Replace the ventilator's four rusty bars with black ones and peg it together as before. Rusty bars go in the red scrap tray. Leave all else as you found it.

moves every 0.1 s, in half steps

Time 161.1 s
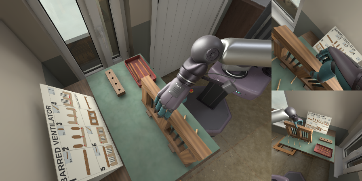C558 R527615295500600501426500433033t516522624i521571626m504568625r488565621l472567609e633571315

R501476502
R501476502
R501482502
R499488504
hold
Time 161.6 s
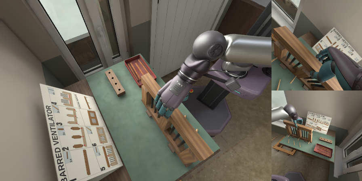C558 R527612295500600501426500433033t516522624i521571626m504568625r488564621l472567609e633571315

hold
hold
R502500501502500501500
R502504501
R502508501502500501500
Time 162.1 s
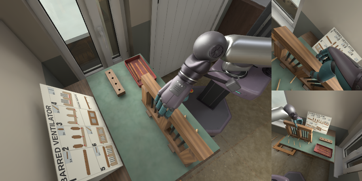C558 R527612295499600502426501433033t516522624i521571626m504568625r488564621l472567609e633572314

R501512502
R501512504
R501512504
R501508504
hold
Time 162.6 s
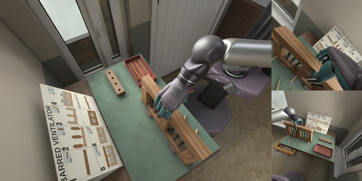C558 R528615295499600502426501433033t516522624i521571626m504568625r488565621l472567609e634572314

hold
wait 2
R499504502
R499510502
R499516502
R501518502
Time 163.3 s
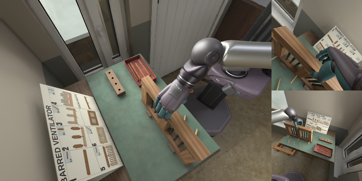C558 R527617295499600502426501433033t516521624i521571626m504568625r488564621l472567609e634572314

R501518504
R501518504e500510492
hold
hold
hold
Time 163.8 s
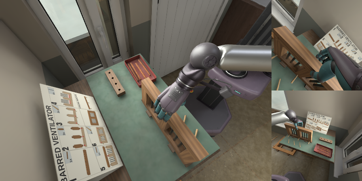C558 R527621295499600502426501433033t516521624i521571626m504568625r488564621l472567609e634574313

hold
R501500502t501512498i500493499m500496499r500499500
R501498502t500499500i500499500m500499500r500499500
Rt500498500i500502500m500502500r500502500l500502500
Rt500496500i500504500m500504500r500505500l500505500
Rt500492500i500510500m500510500r500513500l500515500
Rt499491500i500511500m500513500l501513500
Rt499494500i500506500m500510500r500512500l501510499
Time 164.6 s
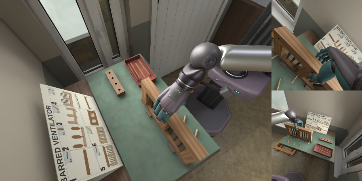C558 R528620295499600502426501433055t516512625i521582626m504580626r487577622l473581610e634574313

Rt499498500r500507500l500505499
R499490502m500501500
R499466502t500501500
R504442505
R514428513e507480517
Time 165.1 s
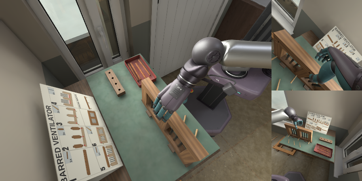C558 R528615295499600502426501433056t515511625i521582626m504582626r487582622l472585609e634573314

R532430524e525478520
R562450540498500501500e555474525
R588472558e584474531
R606486569496498499500e603476537
R601492566e596484534
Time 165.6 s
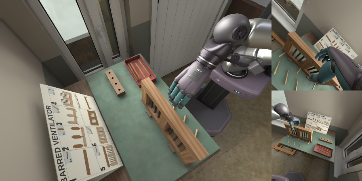C558 R543606305498600500426499433056t515511625i521582626m504582626r487582622l472585609e646567319

R570498546
R535500525499500498500
hold
hold
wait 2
Rt500496500i499505500m500493498r500498499
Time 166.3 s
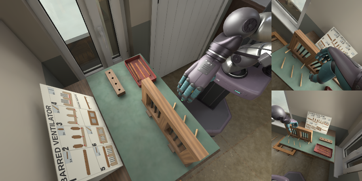C558 R549606309499600500426499433056t515511625i521582626m504582626r487582622l472585609e654566322

Rt500489501i497513501m500474485r500482493l502489500
Rt500481500i495516500m501464466r501465476l505467491
Rt500481498i495516498m502471459r503462453l507455468
Ri497511497m502486469r504477454l505468455
Rm501497485l502488463
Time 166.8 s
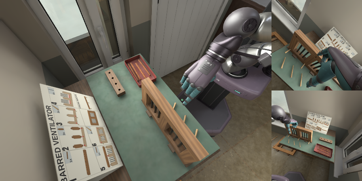C558 R549606309499600500426499433068t515490624i516603625m506544583r491540577l479539579e654566322

Rm500498493l500499484
Rt500499500m500500495r500500497l501500497
R500506506498504501500t500512501i500492502l501501497
R498528513496518499500t500516500i500488502m500501498
R498552521496532499500t500514501i500487501
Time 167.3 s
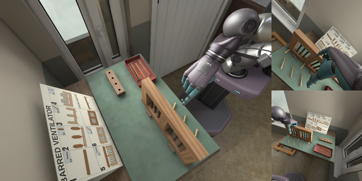C558 R549608309499600499424499435060t515496624i515598626m506543575r491540566l479539561e655567322

R497568526494542500500i499489494l500500499e521546458
R496574528494546500500i499489489e520552455
R494574529494546500500i501488483e517554453
R494576531493546498500t500499497i502489487e514556456
R494576531491546498500t501504493i502490493e512558457
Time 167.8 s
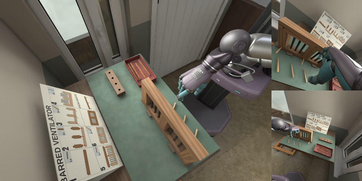C558 R548623314499600495408497462041t515504625i516577609m506543574r491540566l479539560e659577313

R494576531494548500500t501510486i501490499
R496574528494548500500t500511484i501490500
R496574528494546500500t500510488i500495500
R496576530491546498500t500509494i500496500
R496576530494546500500t501510498i500498500e502566464
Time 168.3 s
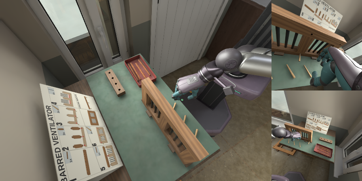C558 R547639319497599490400497495021t516519607i517566608m506543574r491540566l479539560e660589305

R496576528494548500500t501506499e499572463
R496576528494546500500t500503498i501493497m500500498r499501498l500500499e497576463
R496576528493546498500t501502500i500499500m500501500r499500500l500500499
R496576528493546498500t501503500m500500501l500500501
R496574530494548500500t501503501m500500501r500500501l500500501
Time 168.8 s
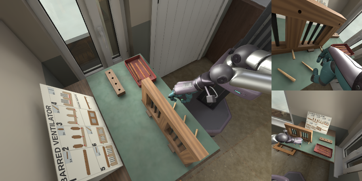C558 R546655324494599486404498529012t517527606i518563608m506544574r490540566l479539559e659604298

R497568526494542500500t500504499i501496498m500500499r500501499l500500499
R497544520496528499500t500501500i500501500m500500499r500501500l500500499e494546485
Rm500500501
R500506506498506501500m500500501r500500501l501500501
hold
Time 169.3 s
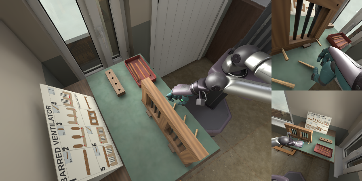C558 R545664328492598485412500547010t518529606i518564608m506543574r490541566l479539559e658612295

hold
R506516498500498500500
R510532497
R510542499
R506538500
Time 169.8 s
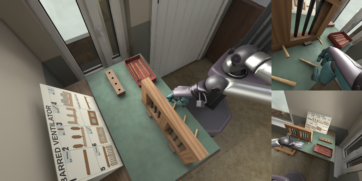C558 R547668327492598485412500547010t518529606i518565608m506543574r490541566l479539560e660614295

R502526501
hold
hold
hold
hold
Rt500505500i501495500
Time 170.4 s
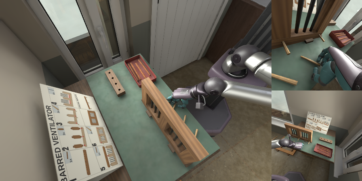C558 R547672327491598485411500546010t518529606i518565608m506543574r490540566l479539560e660615295

hold
Ri500495500
Ri500495500
Rt500501500i500495500
Rt500497500i501495500
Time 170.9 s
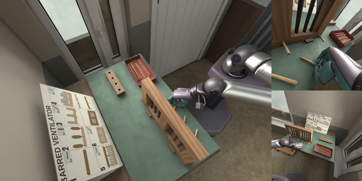C558 R547672327491598485411500546001t518534606i518557608m506543574r490540566l479539560e660615295

Rt500496500i501495499
Rt500499500i500499499
Rt500503499i500498498m500500499r500500498l500500499
Rt500504500i500497500m500501500r500500499
Rt500505500
